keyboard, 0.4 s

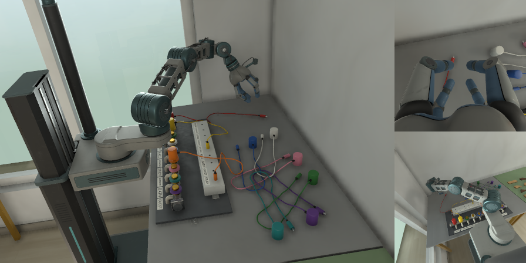R 200 657 1380, 49 86 -14, -71 29 -65, 46, tips 0 -33 157, 32 0 158, 0 33 157, -33 0 157. Base. Camera 782, -5 52 85, 100 10 0

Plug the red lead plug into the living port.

> d19 f49 w25 i4 e7 l2
